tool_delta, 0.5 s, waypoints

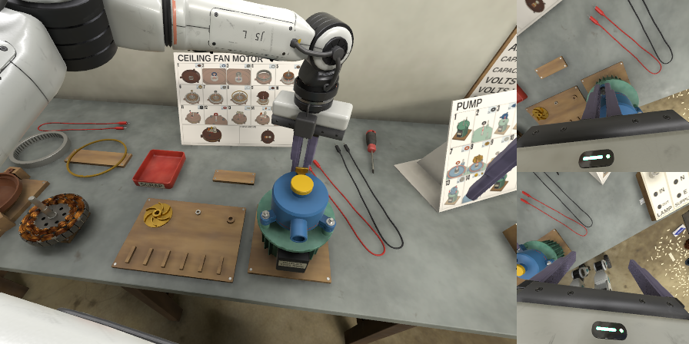R 351 253 147, 0 100 0, 70 0 -71, 128. L 93 377 350, 1 100 0, 92 -1 -39, 12. Base. Head 15 48. Camera 561, 0 74 67, 100 0 0

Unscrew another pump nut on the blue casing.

R499500500 L495493500501501374488 B500500500 E501500
